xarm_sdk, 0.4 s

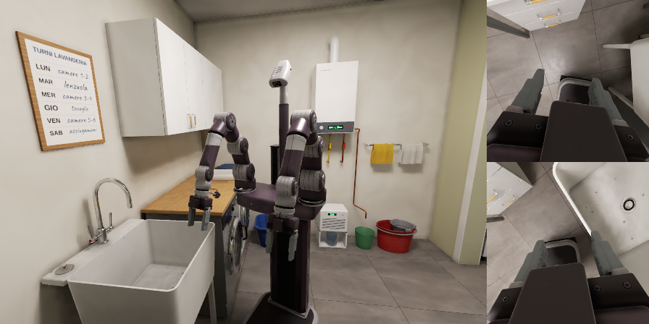R 441 -188 1043, 28 0 -96, 0 -100 0, 69. L 442 192 1040, 28 1 -96, 0 -100 -1, 70. Base. Camera 1052 458 1484, -82 -54 -19, -54 84 -3
right.set_servo_cartesian([440.9, -187.9, 1042.6, 179.9, -16.5, 0.1])
right.set_gripper_position(624)
left.set_servo_cartesian([442.4, 192.2, 1040.4, -179.7, -16.4, -0.2])
left.set_gripper_position(633)
base.move(0.0, 0.0, 0.0)

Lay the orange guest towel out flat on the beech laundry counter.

right.set_servo_cartesian([442.1, -187.4, 1042.1, 179.8, -16.5, 0.1])
left.set_servo_cartesian([443.7, 192.7, 1039.7, -179.7, -16.4, -0.1])
base.move(95.5, -8.4, 13.3)
